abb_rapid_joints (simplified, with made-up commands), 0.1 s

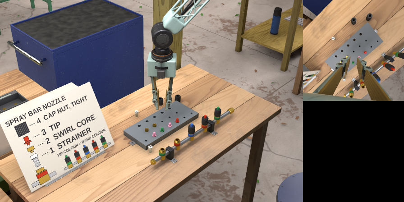R joints -6 53 87 0 41 99, 900 91 145, -2 0 -100, -100 7 2, 29. Torso joints 249. Base. Camera 890 1667 1248, 3 -82 -57, -100 -4 0
MoveAbsJ [-5.9,52.7,87.4,0.4,41.0,99.4], v10, fine, tool0;
g_MoveTo 29.5;
Set_torso [249.2];
Set_base [0.0,0.0,0.0];

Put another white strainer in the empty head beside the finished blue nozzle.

MoveAbsJ [-3.8,55.7,82.2,0.1,42.2,85.5], v300, fine, tool0;
Set_base [0.1,0.1,0.0];
